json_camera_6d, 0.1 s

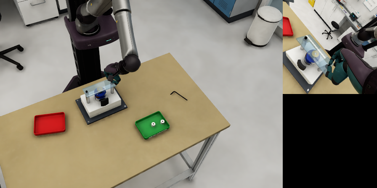R -148 -63 1410, -5 60 80, -75 -55 37, 0, tips 18 35 106, 19 55 108, 7 44 72, -10 40 64, -22 39 58. Base. Camera 1255, 5 -60 -80
{"arm": {"position": [-0.148, -0.063, 1.410], "rotation": [-0.662, 0.578, -0.477, -0.748, -0.553, 0.368], "gripper": 0.000, "thumb": [0.018, 0.035, 0.106], "index": [0.019, 0.055, 0.108], "middle": [0.007, 0.044, 0.072], "ring": [-0.010, 0.040, 0.064], "little": [-0.022, 0.039, 0.058]}, "base": [0.000, 0.000, 0.000]}

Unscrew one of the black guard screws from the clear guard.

{"arm": {"position": [-0.149, -0.062, 1.410], "rotation": [-0.591, 0.627, -0.508, -0.805, -0.498, 0.322], "gripper": 0.000, "thumb": [0.018, 0.040, 0.104], "index": [0.020, 0.048, 0.104], "middle": [0.007, 0.044, 0.069], "ring": [-0.010, 0.040, 0.061], "little": [-0.021, 0.039, 0.057]}, "base": [0.000, 0.000, 0.000]}
